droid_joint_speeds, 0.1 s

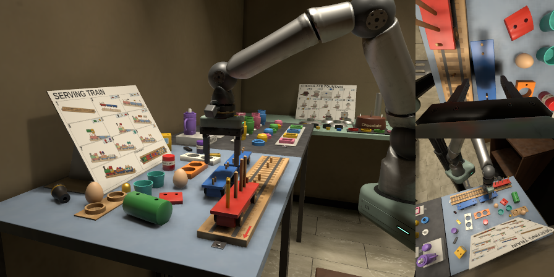R joints -24 33 -44 96 26 62 88, 563 -71 81, 0 0 -100, 90 -44 0, 71. Torso joints 393. Camera 742 759 318, -16 -97 -20, -99 16 1

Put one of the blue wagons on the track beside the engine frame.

[0.05, 0.11, 0.07, 0.08, 0.09, -0.17, -0.06, 0.35, -0.001]
